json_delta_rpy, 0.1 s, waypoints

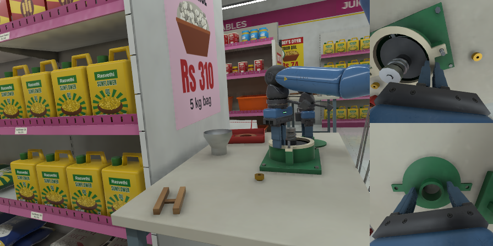R 254 -260 865, 0 0 -100, -16 99 0, 75. L 338 56 917, 0 0 -100, 49 87 0, 12. Base. Camera 246 954 1140, 43 -89 -14, -90 -42 -9

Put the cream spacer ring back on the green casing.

{"right": {"position": {"x": -0.4, "y": 0.5, "z": 1.0}, "rotation": {"roll": 0.0, "pitch": 0.0, "yaw": -0.2}, "grip": 0.47}, "left": {"position": {"x": 0.1, "y": -0.5, "z": -0.5}, "rotation": {"roll": 0.0, "pitch": 0.0, "yaw": 0.6}, "grip": 0.47}, "base": {"forward": 0.6, "left": 0.6, "turn_left": 0.0}}
